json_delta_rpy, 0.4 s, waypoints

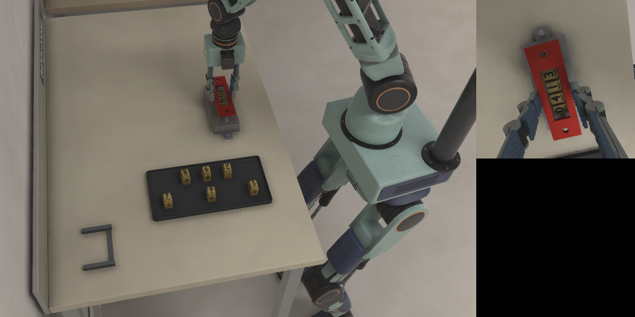R 306 -297 82, 0 -1 -100, -99 12 0, 45. Base. Camera 683 683 1134, -25 -56 -79, -94 34 6

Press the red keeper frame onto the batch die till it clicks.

{"arm": {"position": {"x": 1.0, "y": 0.0, "z": -13.4}, "grip": 0.26}, "base": {"forward": 0.1, "left": 0.0, "turn_left": 0.0}}
